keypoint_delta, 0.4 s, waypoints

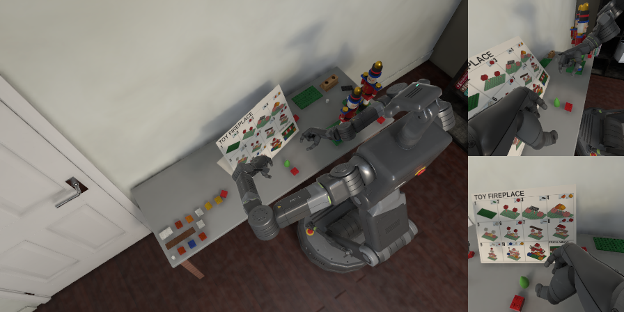R 229 1540 831, -55 76 -35, -53 0 85, 23, tips 15 20 124, 15 73 125, 6 43 74, -10 40 66, -21 39 60. L 48 1501 680, 48 87 -9, -18 0 -98, 31, tips 15 -15 125, 15 -78 126, 6 -44 74, -10 -40 66, -21 -40 59. Base. Camera 1684, -7 89 45, 100 8 0

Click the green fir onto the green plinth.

R466567485483489503490488496t500500500i500500500m499500500r500500500l500500500 L494498496499501504499501494t500500500i500500500m500500500l500500500 B500500500
